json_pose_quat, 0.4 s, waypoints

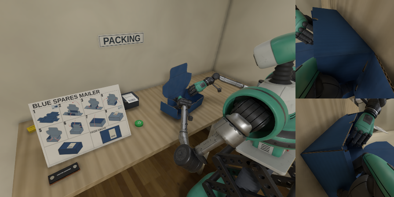R 559 -135 851, 59 21 -78, -21 97 10, 10, tips 13 28 123, 21 54 124, 4 52 124, -13 50 121, -28 52 109. L 539 73 827, 74 11 -66, -13 99 1, 0, tips 17 -41 125, 24 -55 126, 5 -53 125, -11 -51 121, -27 -51 109. Base. Camera -74 791 1456, 67 -52 -52, -60 -80 3
{"right": {"position": [0.559, -0.135, 0.851], "rotation": [0.323, -0.082, 0.939, 0.083], "gripper": 0.010, "thumb": [0.013, 0.028, 0.123], "index": [0.021, 0.054, 0.124], "middle": [0.004, 0.052, 0.124], "ring": [-0.013, 0.050, 0.121], "little": [-0.028, 0.052, 0.109]}, "left": {"position": [0.539, 0.073, 0.827], "rotation": [0.411, -0.059, 0.909, 0.032], "gripper": 0.000, "thumb": [0.017, -0.041, 0.125], "index": [0.024, -0.055, 0.126], "middle": [0.005, -0.053, 0.125], "ring": [-0.011, -0.051, 0.121], "little": [-0.027, -0.051, 0.109]}, "base": [0.000, 0.000, 0.000]}

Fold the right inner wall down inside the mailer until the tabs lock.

{"right": {"position": [0.565, -0.141, 0.844], "rotation": [0.323, -0.097, 0.938, 0.078], "gripper": 0.000, "thumb": [0.019, 0.053, 0.115], "index": [0.020, 0.040, 0.118], "middle": [0.005, 0.044, 0.120], "ring": [-0.012, 0.045, 0.119]}, "left": {"position": [0.538, 0.071, 0.819], "rotation": [0.413, -0.056, 0.909, 0.030], "thumb": [0.023, -0.069, 0.112], "index": [0.019, -0.035, 0.117], "middle": [0.004, -0.050, 0.123], "ring": [-0.012, -0.048, 0.119]}}
